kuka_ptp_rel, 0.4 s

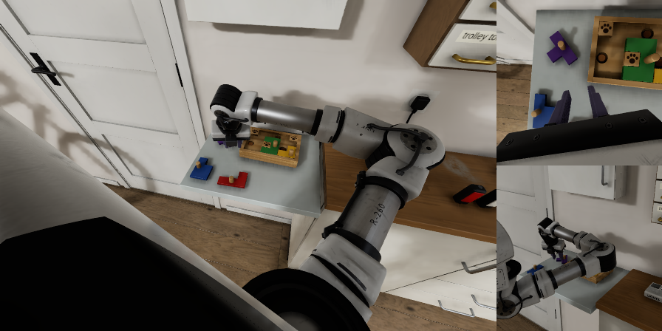R joints 16 100 -83 118 -100 82 69, 619 345 89, 33 23 -92, 57 -82 0, 32. Torso joints 581. Camera 237 42 521, 56 36 -75, 53 -85 0

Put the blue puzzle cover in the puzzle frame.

PTP_REL {A1 -10.07, A2 0.20, A3 -1.98, A4 1.13, A5 -2.35, A6 -0.42, A7 5.35}
